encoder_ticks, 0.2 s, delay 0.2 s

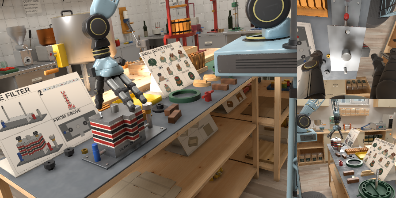R joints -14 37 27 115 -24 36 -116, 519 344 176, -6 0 -100, -99 13 6, 152, tips 0 -88 178, 30 124 157, 0 89 179, -30 125 157. Torso joints 659. Base. Camera -110 1036 472, 54 -79 -30, -84 -52 -13
1884,2473,2351,3358,1777,2457,730,152,0,-88,178,30,124,157,0,89,179,-30,125,157,659,0,0,2048

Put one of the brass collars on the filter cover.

1904,2436,2358,3373,1811,2475,752,139,0,-81,176,30,124,157,0,79,178,-30,125,157,659,0,0,2048
